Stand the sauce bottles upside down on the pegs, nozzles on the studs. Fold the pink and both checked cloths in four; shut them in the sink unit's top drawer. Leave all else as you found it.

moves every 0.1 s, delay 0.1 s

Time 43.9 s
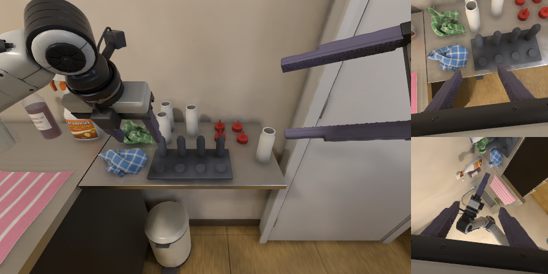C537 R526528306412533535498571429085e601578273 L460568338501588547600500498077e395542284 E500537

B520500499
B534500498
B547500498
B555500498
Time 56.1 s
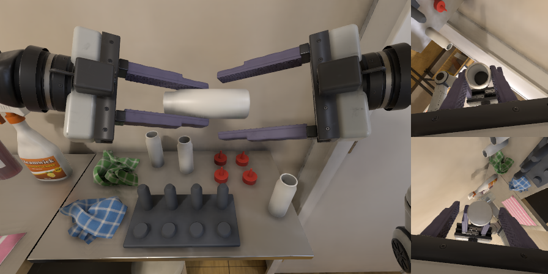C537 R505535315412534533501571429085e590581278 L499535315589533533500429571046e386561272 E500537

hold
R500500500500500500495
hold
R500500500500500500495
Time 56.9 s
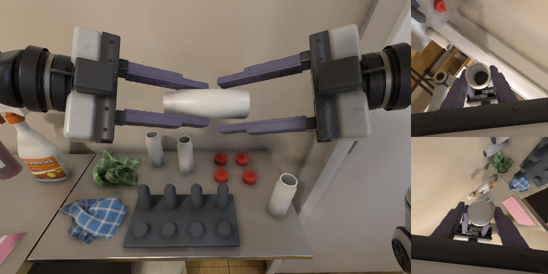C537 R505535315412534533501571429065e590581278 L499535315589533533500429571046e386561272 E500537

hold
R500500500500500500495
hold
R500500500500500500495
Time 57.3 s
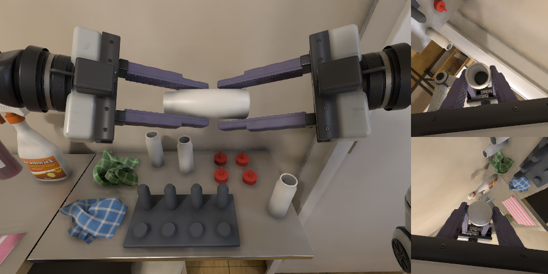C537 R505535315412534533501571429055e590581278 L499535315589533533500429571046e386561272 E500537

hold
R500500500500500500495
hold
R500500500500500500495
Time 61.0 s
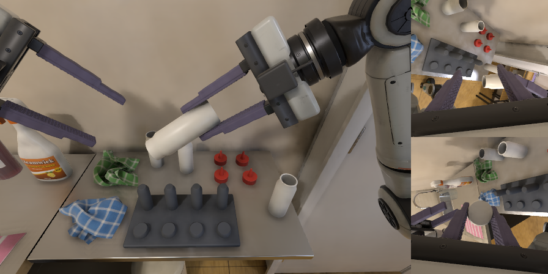C537 R493545317426564519559576473045e582563290 L455544317559576527565435541077e377548266 E500537

R492507502509491489500 L481512508506505516500
R491507502509490489500e494483507 L480511508506506516500e498489499
R491507503509490490500e498480506 L480511508506506515500e496487495
R492507503509491490500e496481505 L480511508507506515500e495491495
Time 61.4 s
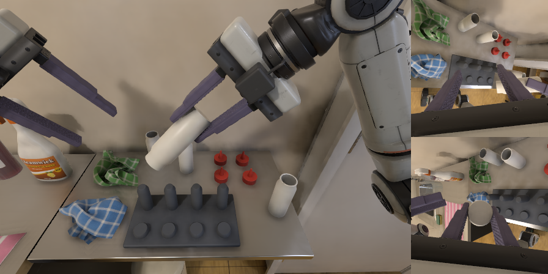C537 R489548318436575519576565496045e579555293 L446550321540586531583452527077e376543266 E500537

R492507503510491489500 L480511509507506515500e496491495
R492507502510491489500 L480511509506506515500e495491494
R491506502509491489500e493483504 L480510509506506515500e496494497
R491506503509491489500e494477504 L480510508507506515500
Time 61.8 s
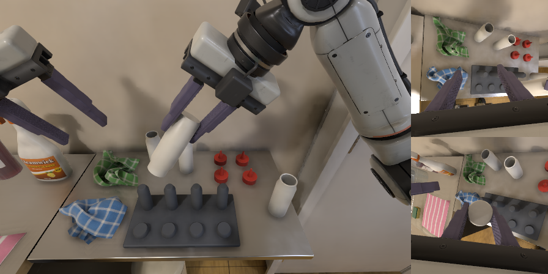C537 R486551319446581522584553514045e575548296 L438554324525590535593468516077e375540264 E500537

R492506503509491489500e493481503 L480510508507506515500
R492506503510491490500 L481509508506506514500
R492506504510491489500 L484508508505505513500
R491507504509491489500 L487507507504504511500
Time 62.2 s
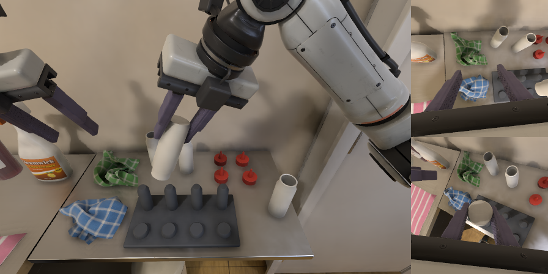C537 R482555320456586527588535532045e571541297 L430559328509590543599488505077e374541262 E500537

R491506504509490489500 L489505505504503508500
R492506503509491489500 L492504503503502505500
R493507502509492490500 L496502502502501503500
R494510503508493492500 L499501501500501502500
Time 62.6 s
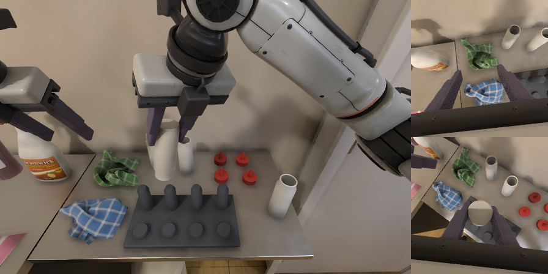C537 R478557322467588533587514548045e564536298 L425561330501588547600499500077e373541261 E500537

R494512503506494494500
R496514502504495495500 L500500500500500500500
R497516501503497496500
R498515500
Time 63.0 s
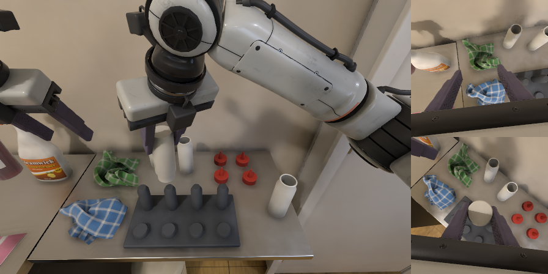C537 R476563323473588538583501556045e562537298 L425561330500588547600500499077e373541261 E500537

R499513500500499500500
R501509500
R501506500500500500500
R500503500
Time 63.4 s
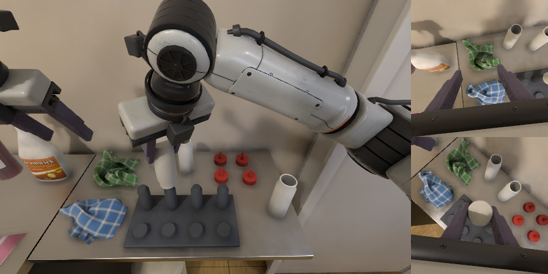C537 R476568323473588539582500557045e563540298 L425561330500588547600500499077e373541261 E500537

hold
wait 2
R500501500
R500503500
R500505500
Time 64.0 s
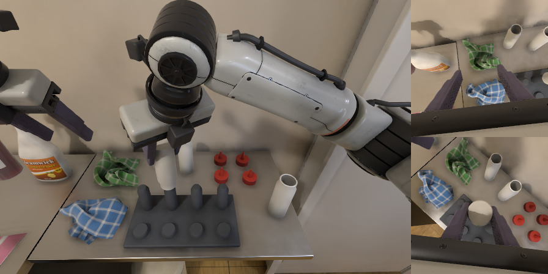C537 R476569323473588539582500557045e563540298 L425561330500588547600500499077e373541261 E500537

R500505500
R500506500
R500506500
R500506500
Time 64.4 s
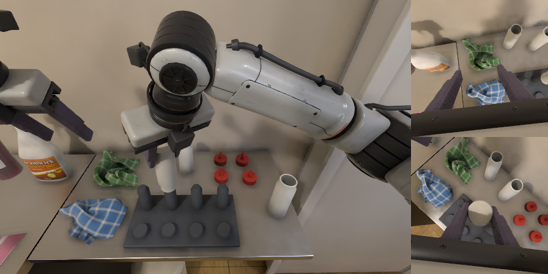C537 R476572323473588539582500557045e563542298 L425561330500588547600500499077e373541261 E500537

R500506500
R500505500
R500505500
R501505500
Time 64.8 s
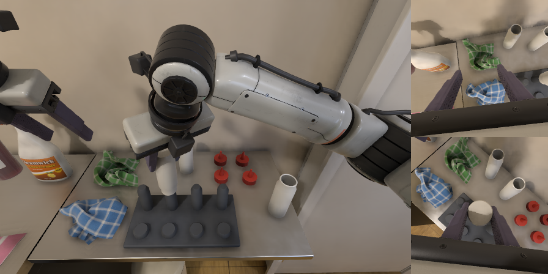C537 R476574323473588539582500557045e564543298 L425561330500588547600500499077e373541261 E500537

R501505500
R500506500
R499506500
R500506499
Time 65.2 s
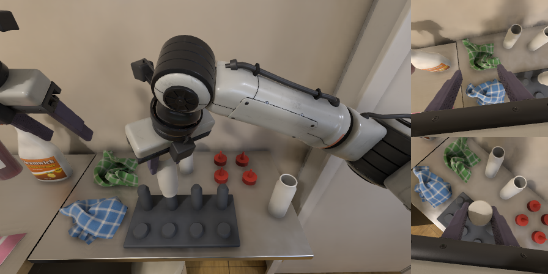C537 R476577323473588539582500557045e564544297 L425561330500588547600500499077e373541261 E500537

R500506499
R500505500
R500505500
R500505500
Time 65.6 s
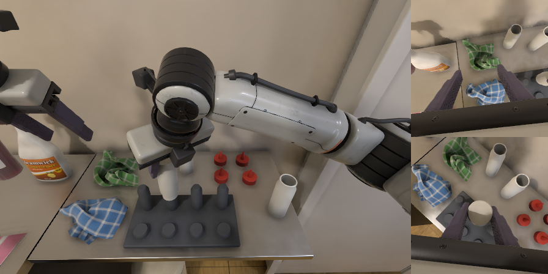C537 R476579323473588539582500557045e565546297 L425561330500588547600500499077e373541261 E500537

R500505500
R500506500
R500506500
R500506500
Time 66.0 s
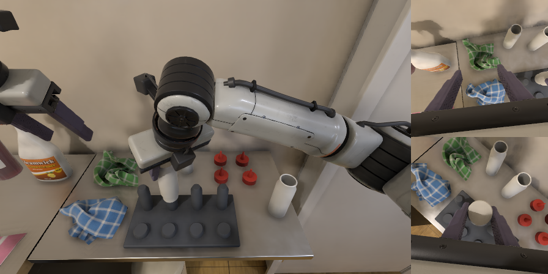C537 R476582323473588539582500557045e565547297 L425561330500588547600500499077e373541261 E500537

R500506500
R500505500
R500505500
R500505500
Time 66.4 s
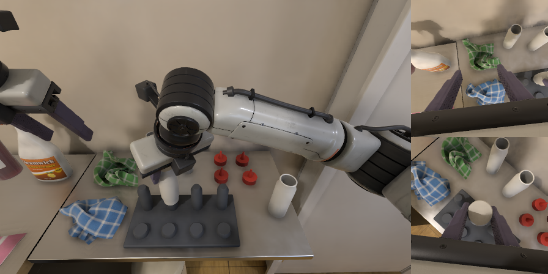C537 R476584323473588539582500557045e565549297 L425561330500588547600500499077e373541261 E500537

R500506500
R500506500
R500506500
R500505500
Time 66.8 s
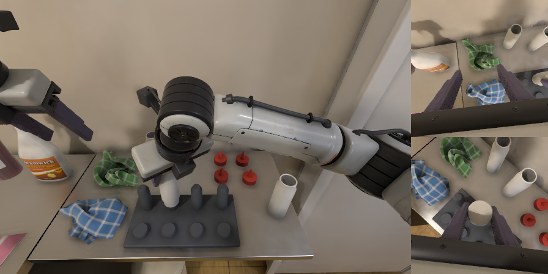C537 R476587323473588539582500557045e566550297 L425561330500588547600500499077e373541261 E500537

R500505500
R500505500
R500505500
R500506500
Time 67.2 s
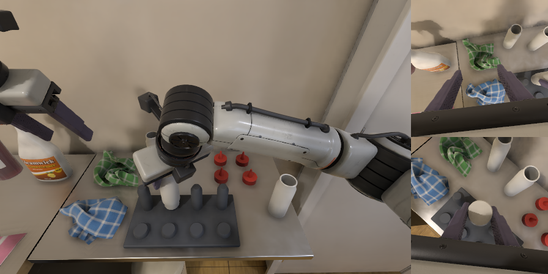C537 R476589323473588539582500557045e566551297 L425561330500588547600500499077e373541261 E500537

R500506500
R501506500
R501505499
R500503500
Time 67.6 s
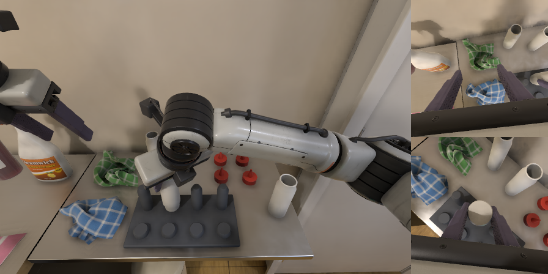C537 R476592323473588539582500557045e567553296 L425561330500588547600500499077e373541261 E500537

hold
hold
hold
R500500499500500500513
hold
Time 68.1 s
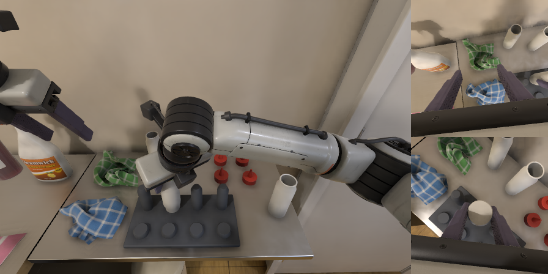C537 R476592323473588539582500557045e566553296 L425561330500588547600500499077e373541261 E500537

R500500500
hold
hold
hold
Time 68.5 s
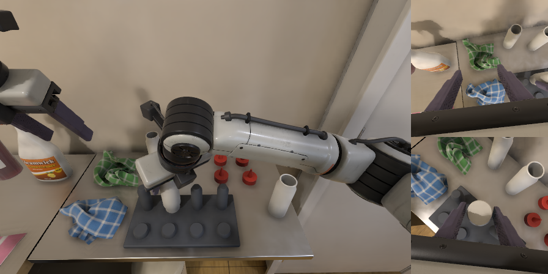C537 R476592323473588539582500557058e566553296 L425561330500588547600500499077e373541261 E500537

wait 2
R500497500
R500493500
R500488500
R500484500
R501479500499500500500
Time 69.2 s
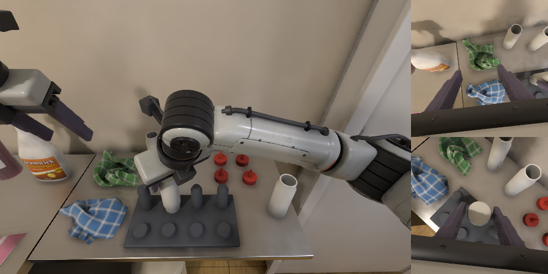C537 R476588323473588539582500557058e566550297 L425561330500588547600500499077e373541261 E500537

R502474500499501501500
R504474499498503503500
R506475498496504505503
R509478497494505506500
